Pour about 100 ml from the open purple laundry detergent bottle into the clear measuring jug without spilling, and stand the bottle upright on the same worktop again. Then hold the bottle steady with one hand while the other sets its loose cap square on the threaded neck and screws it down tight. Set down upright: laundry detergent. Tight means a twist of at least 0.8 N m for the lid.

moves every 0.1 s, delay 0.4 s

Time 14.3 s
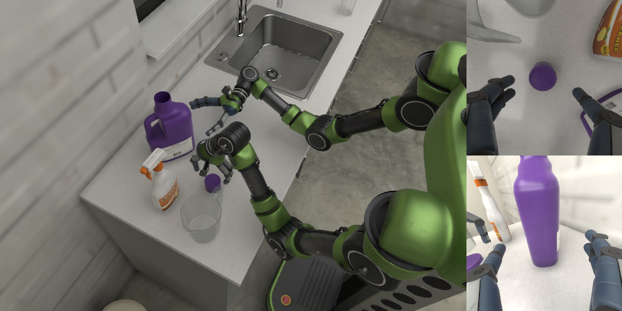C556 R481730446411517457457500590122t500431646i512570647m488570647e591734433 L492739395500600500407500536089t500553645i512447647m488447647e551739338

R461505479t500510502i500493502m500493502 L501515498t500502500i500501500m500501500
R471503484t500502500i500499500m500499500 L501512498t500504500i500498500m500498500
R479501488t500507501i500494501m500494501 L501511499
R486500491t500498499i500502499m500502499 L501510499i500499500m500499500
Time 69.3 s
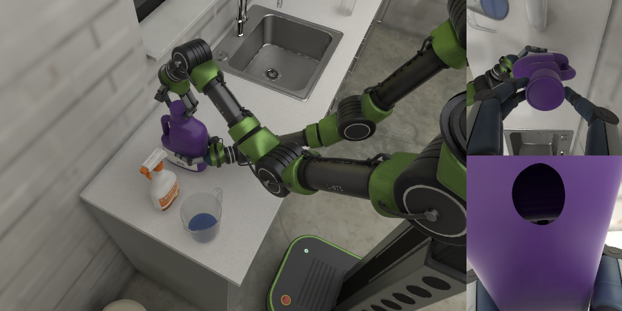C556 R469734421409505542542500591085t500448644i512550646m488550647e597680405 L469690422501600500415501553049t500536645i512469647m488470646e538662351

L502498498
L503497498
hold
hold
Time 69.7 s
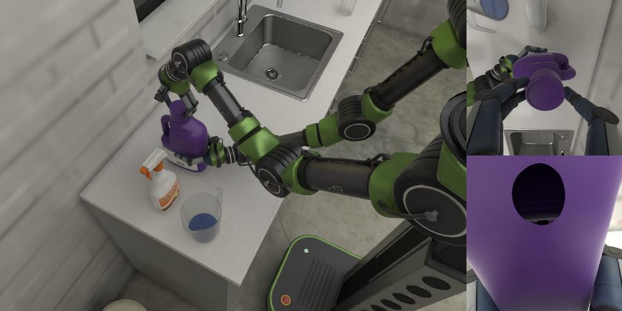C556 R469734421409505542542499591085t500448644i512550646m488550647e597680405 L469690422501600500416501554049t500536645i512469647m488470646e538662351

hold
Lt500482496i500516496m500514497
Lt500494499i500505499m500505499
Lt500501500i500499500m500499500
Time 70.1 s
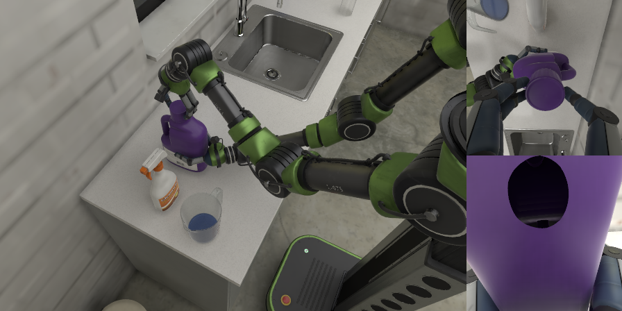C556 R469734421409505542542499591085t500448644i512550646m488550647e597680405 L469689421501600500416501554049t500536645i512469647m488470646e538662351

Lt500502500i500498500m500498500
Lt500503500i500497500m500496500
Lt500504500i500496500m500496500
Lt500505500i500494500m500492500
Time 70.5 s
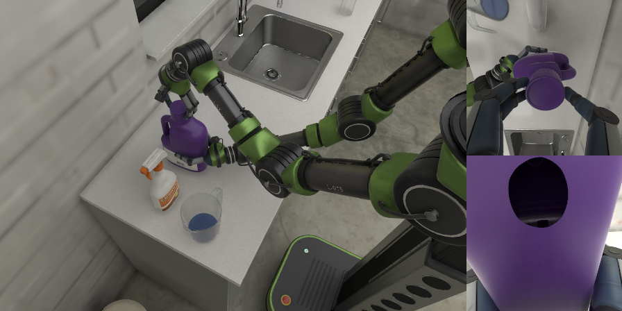C556 R469734421409504541541499591085t500448644i512550646m488550647e597680405 L469689421501600500416501554051t500537645i512468647m488470646e538662351

Lt500503500m500494500
Lt500500501
hold
L502499499500497501500
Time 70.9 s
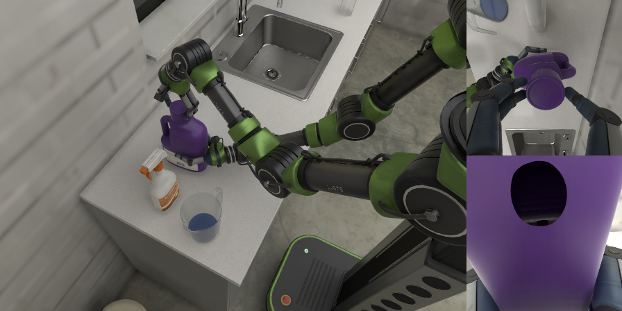C556 R469734421408505540540500592085t500448644i512550646m488550647e597680405 L469689421501600500417501555060t500541645i512464647m488465646e538662351

L501499499500482501500t500499500
L501498498501464501500
L501498499501450501500
L501498499500443501500
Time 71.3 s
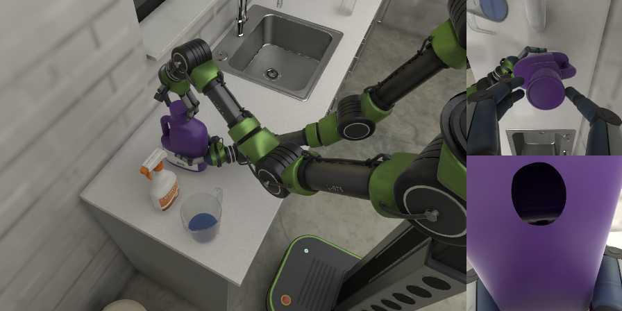C556 R469734421408505540540500592085t500448644i512550646m488550647e597680405 L469689421501600500417501555063t500541646i512461647m488461646e538662351

L502498500500441501500
L501497499500440501500
L501498499500440501500
L501498499499440501500
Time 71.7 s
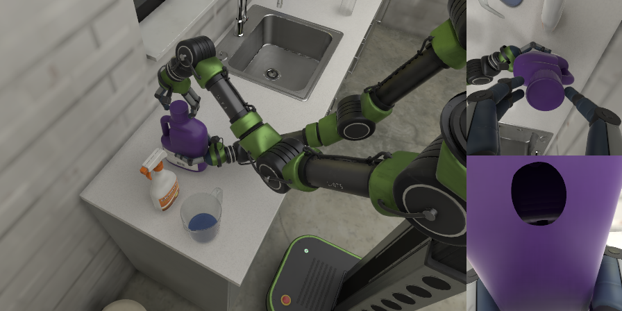C556 R469734421408505540540500592085t500448644i512550646m488550647e597680405 L469689421501600501402501521063t500541646i512461647m488461646e539661353

L501498499499441500500
L502497499499444500500
L502497498500459501500
hold
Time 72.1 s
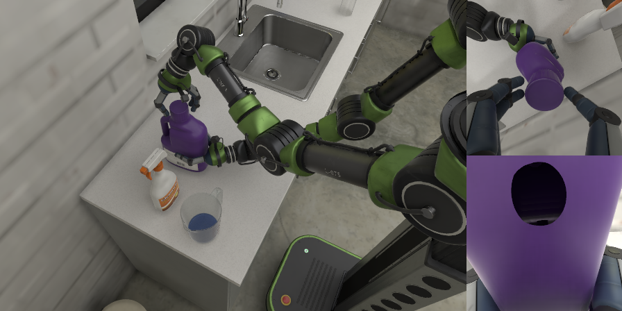C556 R469734421408505540540500592085t500448644i512550646m488550647e597680405 L469689421500600501414501449063t500541646i512461647m488461646e536651362

hold
L502498497500497500500
hold
hold
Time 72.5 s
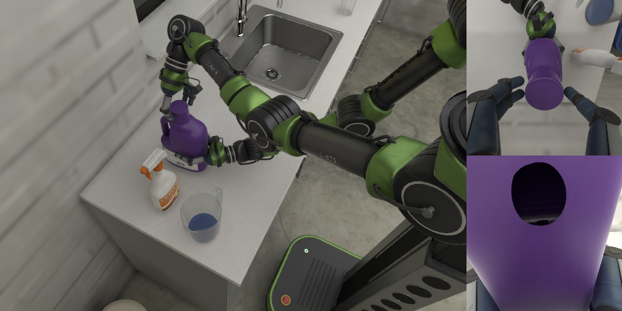C556 R469734421408505540540500592085t500448644i512550646m488550647e597680405 L469689422499600500450500414063t500541646i512461647m488461646e531640368

hold
Lt500495500i500505500m500505500
hold
Lt500495500i500505500m500505500
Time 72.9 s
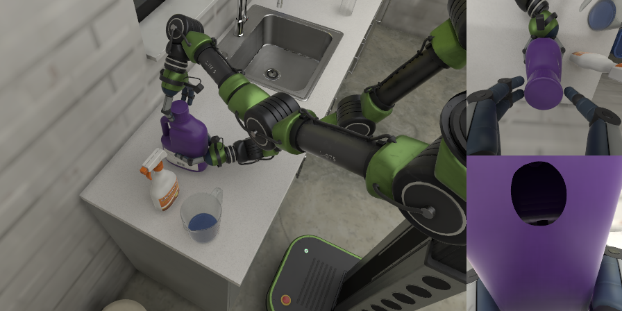C556 R469734421408505540540500592085t500448644i512550646m488550647e597680405 L469689421499600500452500412063t500541646i512461647m488461646e531640368

Lt500495500i500505500m500505500
Lt500495500i500505500m500501500
Lt500500499i500505500
Lt500495499i500504499m500504499
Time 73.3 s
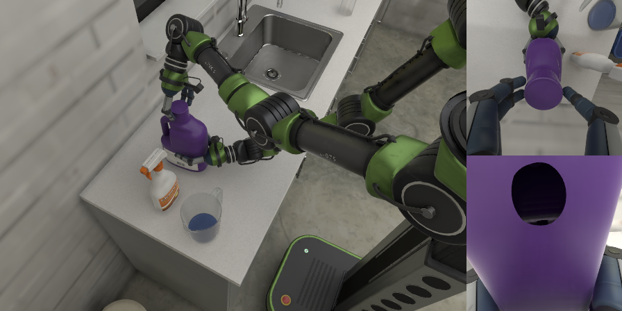C556 R469734421408505540540500592085t500448644i512550646m488550647e597680405 L469689421499600500452500412055t500537646i512464647m488464646e531640368

Lt500485497i500510498m500512498
Lt500476493i500517495m500518496
Lt500475493i500518496m500519496
L502498498500502500500i500520495m500520495
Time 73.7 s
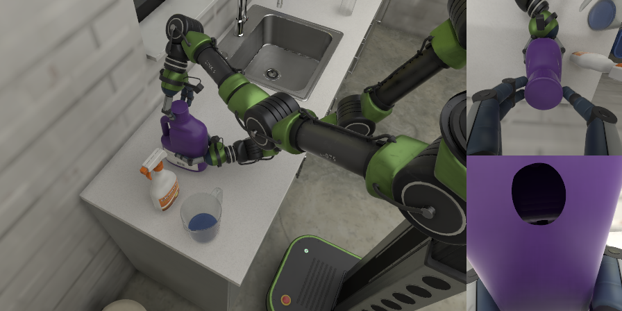C556 R469734421408505540540500592085t500448644i512550646m488550647e597680405 L469689421499600500452500412053t500536645i512467647m488465647e531640368

L502498498500507500500
L502498498500511500500
L502498498500513500500
L502498498500514500500
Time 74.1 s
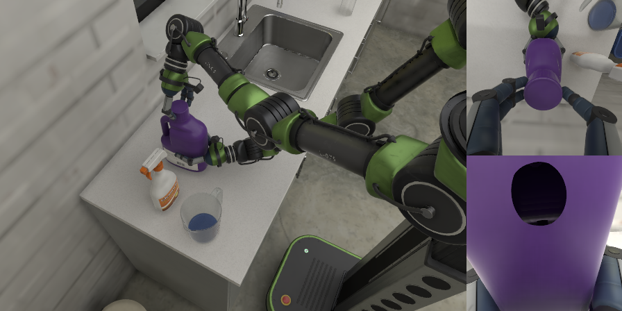C556 R469734421408505540540500592085t500448644i512550646m488550647e597680405 L469689421500600500452500412049t500533645i512467646m488466646e531640368

R502496499500500500500 L502498498500499500500
hold
hold
R501496499
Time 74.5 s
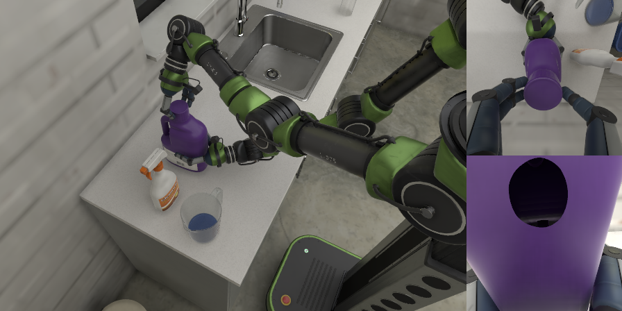C556 R469734422409505541541500591085t500448644i512550646m488550647e597680405 L468689421500600500444500417049t500533645i512467646m488466646e532642367

hold
hold
L502498498500505501500
L502498498500510501500
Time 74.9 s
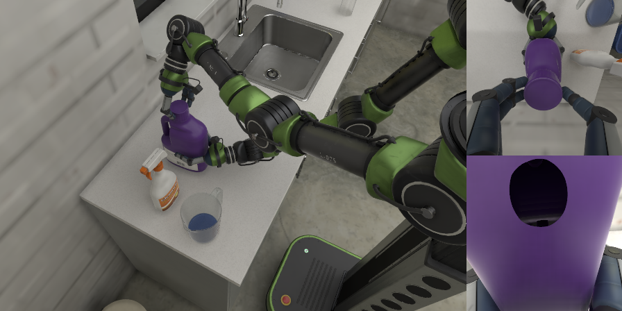C556 R469734422409505541541500591085t500448644i512550646m488550647e597680405 L468689421500600500446501416049t500533645i512468646m488466646e531641367

L502498498500512500500
L502498498500512500500
Ri500476499m500475499 L502499498500510500500
L502499498500509501500
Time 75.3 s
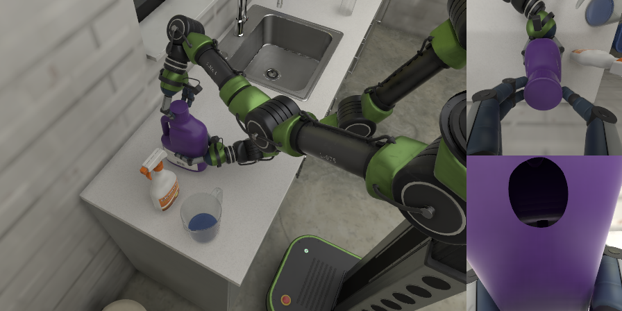C556 R469734422409505541541500591085t500448644i512550646m488550647e597680405 L468689421500600501443500418049t500533645i512467646m488466646e532642367

hold
hold
hold
hold
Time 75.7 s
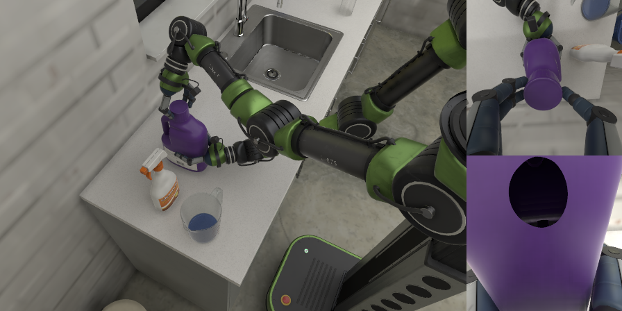C556 R470734422410505543543499590085t500448644i512550646m488550647e598680404 L468689421500600501436501423049t500533645i512467646m488467646e533644366

R501499498t500517499i500485500m500485500 L502498499500503500500t500485497i500512498m500512498
R502498498t500503500i500497500m500497500 Lt500498500i500502500m500502500
Rt500499500i500501500m500501500 L502498498500502500500t500501500i500499500m500499500
R503498498t500497500i500502500m500502500 L502497498t500502500i500497500m500498500
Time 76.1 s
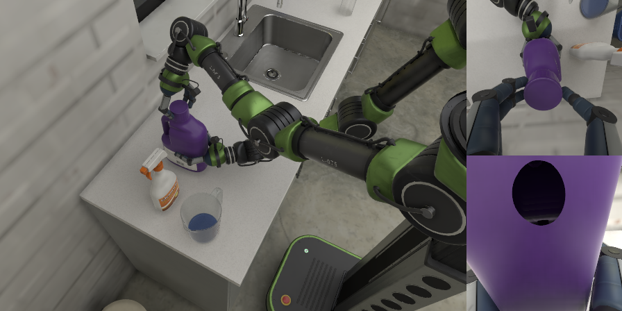C556 R470734422410505543543500590085t500448644i512550646m488550647e598680404 L468689421500600501435500424049t500533645i512467646m488467646e533645365

Rt500496500i500503500m500503500 L502497498500501501500t500503500i500496500m500497500
R504501499t500493500i500505500m500505500 L501496498t500506500i500494500m500494500
Rt500487500i500514500m500515500 L501488499t500515500i500486500m500485500
R504501498t500482501i500519500m500520500 L500477499t500519500i500482500m500481500
